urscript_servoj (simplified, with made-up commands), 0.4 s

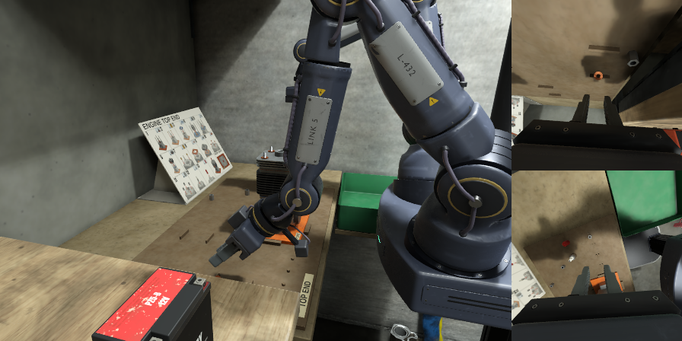R joints -18 11 -24 102 -17 67 -75, 409 -291 1051, 0 0 -100, -97 24 0, 26. L joints -17 41 -28 131 -3 -37 -2, 486 221 877, 72 0 -70, 0 100 0, 26. Torso joints 529. Base. Camera 242 742 1242, 29 -91 -31, -95 -30 -1
right: servoj([-0.3177, 0.1907, -0.4241, 1.7850, -0.2922, 1.1629, -1.3087])
right: rq_move(194)
left: servoj([-0.2929, 0.7201, -0.4849, 2.2909, -0.0553, -0.6375, -0.0416])
left: rq_move(194)
set_torso([0.529])
set_base([0.000, 0.000, 0.0000])

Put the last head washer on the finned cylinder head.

left: servoj([-0.2784, 0.7617, -0.4748, 2.2363, -0.0483, -0.5541, -0.0304])
set_base([0.000, 0.000, 0.0001])
